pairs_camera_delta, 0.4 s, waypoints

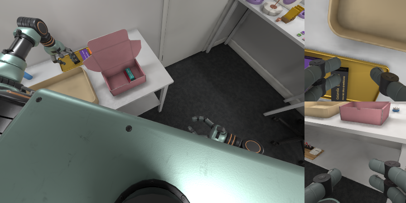R 209 116 582, -79 -33 51, 53 -78 32, 35, tips 0 -26 146, 12 25 147, -12 25 147. L -530 -256 711, -10 26 96, -76 60 -24, 37, tips 0 28 145, 12 -26 147, -12 -26 147. Base. Head 17 68. Camera 678, 1 -37 -93

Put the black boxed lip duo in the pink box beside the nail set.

R: position x=+4 y=+6 z=-3 rotation rx=+0.3 ry=-0.2 rz=+0.1 grip=+1 thumb thumb_x=+0 thumb_y=+0 thumb_z=+0 index index_x=+0 index_y=+0 index_z=+0 middle middle_x=+0 middle_y=+0 middle_z=+0 | L: position x=+5 y=+3 z=-9 rotation rx=+0.3 ry=-0.2 rz=+0.2 grip=+1 thumb thumb_x=+0 thumb_y=-1 thumb_z=+0 index index_x=+0 index_y=+1 index_z=+0 middle middle_x=+0 middle_y=+0 middle_z=+0 | base forward=+35 left=+69 turn_left=-2.2
